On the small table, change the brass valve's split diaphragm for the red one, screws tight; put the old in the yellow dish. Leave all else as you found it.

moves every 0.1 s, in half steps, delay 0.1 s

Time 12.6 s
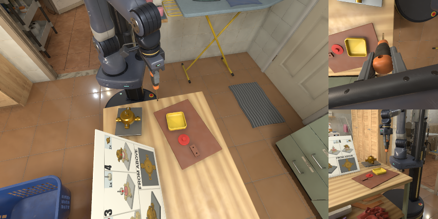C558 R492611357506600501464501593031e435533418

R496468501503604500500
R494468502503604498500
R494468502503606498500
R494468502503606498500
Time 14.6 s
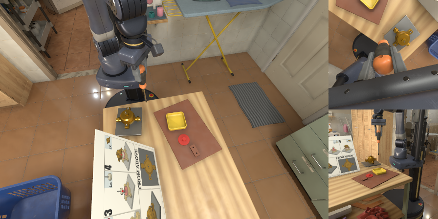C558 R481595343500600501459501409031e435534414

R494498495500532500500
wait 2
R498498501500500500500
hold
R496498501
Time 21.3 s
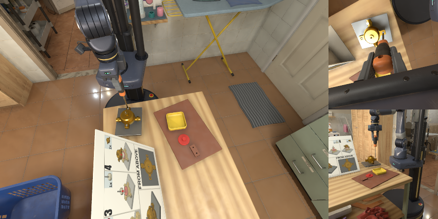C558 R459607344501600500490500599031e427532421

R499498498500612500500
R497498500500614500500
R498498501500614500500
R498498501500614500500
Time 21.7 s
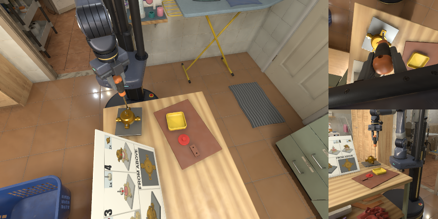C558 R459607344500600499569500572031e427532421

R498500501498616501500
R498500501498616501500
R498498501500614500500
R498498501500614500500
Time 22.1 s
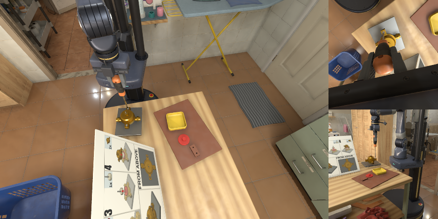C558 R459607344499600499598501482031e427532421

R498500501500612500500
R498500501500614500500
R498498501500614500500
R498500501498606501500
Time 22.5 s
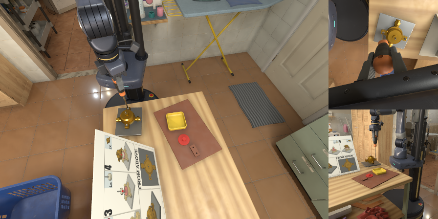C558 R459607344499600500550501413031e428532420

R498506501498566501500
R498512501500516500500
R498508501500454500500
R497502500500408500500
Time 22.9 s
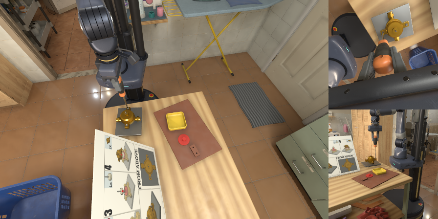C558 R459608344499600500502500400031e428532420

R497502500500388500500
R497502500500382500500
R498502501500382500500
R498502501500382500500
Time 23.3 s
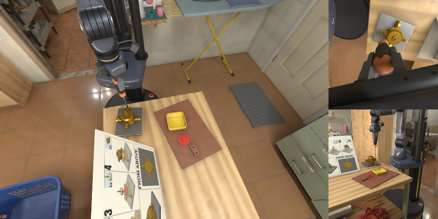C558 R459608344499600499572500430031e427532421

R498502501500384500500
R497502500500384500500
R497502500500382500500
R498502501500382500500
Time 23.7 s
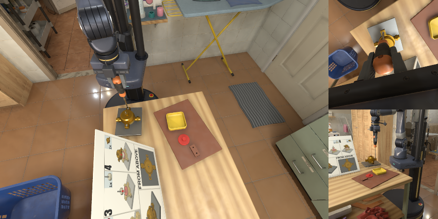C558 R459608344500600498599500511031e427532421

R498502501500382500500
R498502501500382500500
R498502501500382500500
R498502501500382500500
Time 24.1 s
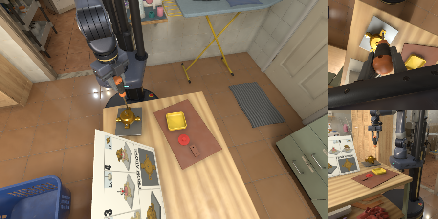C558 R459608344501600499554500584031e427532421

R498502501500382500500
R498502501500384500500
R498502501500382500500
R498502501500382500500
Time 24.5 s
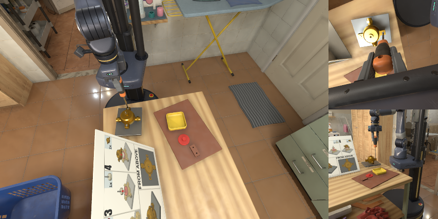C558 R459608344502600500470500595031e427532421

R498502501500384500500
R498502501500384500500
R498502501500380500500
R498502501500390500500
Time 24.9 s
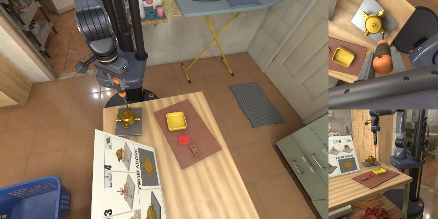C558 R459608344501600501407500538031e428532420

R498502501500432500500
R497502500500474500500
hold
hold
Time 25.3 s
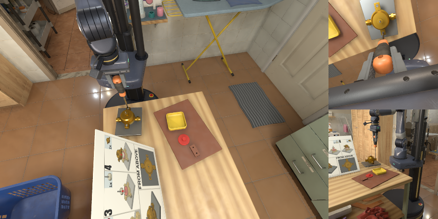C558 R459608344500600501401500486031e428532420

R498496501500506500500
R498490501500518500500
R498490501498554501500
R498494501498594501500
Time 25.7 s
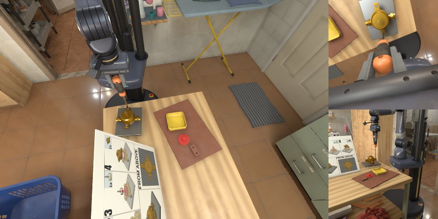C558 R459608344500600502400501492031e428532420

R498498501500610500500
R498498501500614500500
R498498501500614500500
R498498501500614500500
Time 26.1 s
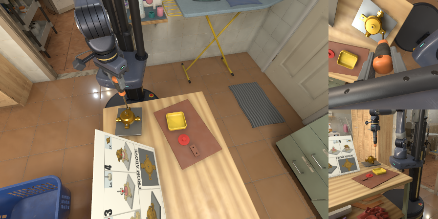C558 R459607344501600501417500556031e427532421

R498500501500614500500
R500500500500612500500
R500498500500614500500
R498498501501616502500
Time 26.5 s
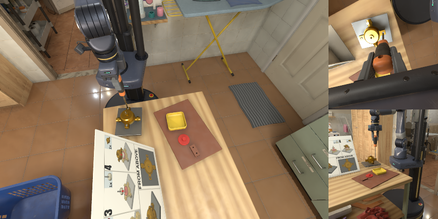C558 R459607344501600500489500599031e427532421

R498498501501616502500
R497498500500614500500
R497498500498614501500
R498500501498614501500
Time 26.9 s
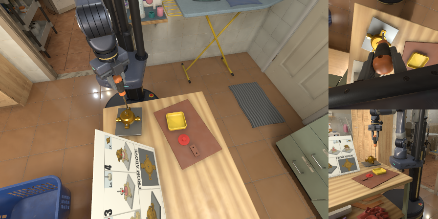C558 R459607344500600499577500564031e427532421

R498500501500614500500
R498498501500616500500
R498498501500614500500
R498500501500612500500
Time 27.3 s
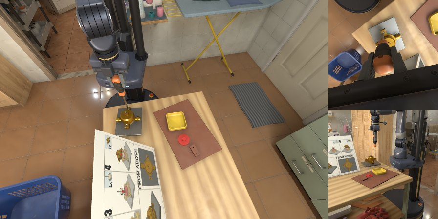C558 R459607344499600499598501482031e427532421

R498500501498614501500
R498498501498614501500
R498498501500614500500
R498500501500606500500
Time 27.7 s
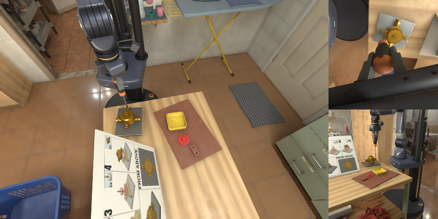C558 R459607344498600500549500413031e428532421

R498506501500564500500
R498512501500514500500
R498508501500456500500
R498504501500408500500
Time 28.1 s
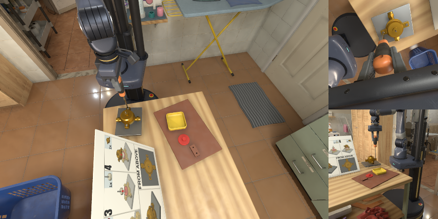C558 R459608344499600500503500400031e428532420

R498502501500386500500
R498502501502384499500
R498502501502384499500
R498502501500382500500
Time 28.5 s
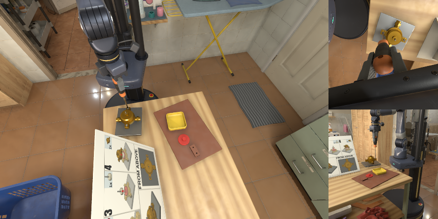C558 R459608344499600499572500430031e427532421

R498502501500382500500
R498502501500382500500
R498502501500384500500
R498502501501382502500
